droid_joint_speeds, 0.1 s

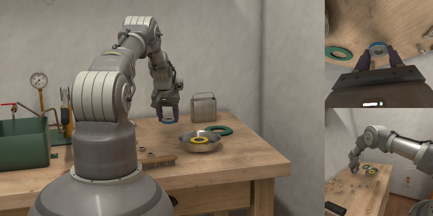R joints -21 69 2 56 -5 31 5, 715 280 70, 37 14 -92, -35 94 0, 51. Torso joints 239. Camera -741 -690 609, 79 54 -27, 56 -83 -4

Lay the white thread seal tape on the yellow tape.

[0.19, -0.49, -0.09, 0.98, 0.03, -0.49, 0.06, 0.52, 0.000]
